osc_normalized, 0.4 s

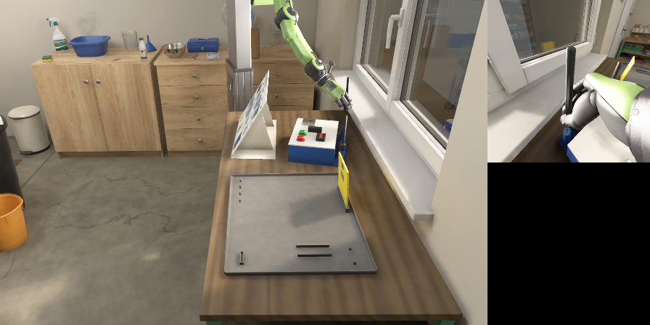R 202 -780 170, 53 -1 -85, 8 -99 6, 18, tips 15 29 124, 24 61 125, 6 63 125, -10 43 56. Base. Camera -601 -2279 825, 19 85 -49, 97 -23 -2

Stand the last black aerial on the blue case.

[-0.002, 0.003, -0.053, 0.000, 0.000, 0.000, 0.95, 0.000, 0.000, 0.000, 0.000, 0.000, 0.000, 0.000, 0.000, 0.000, 0.000, 0.000, 0.000, 0.000, 0.000, 0.000]
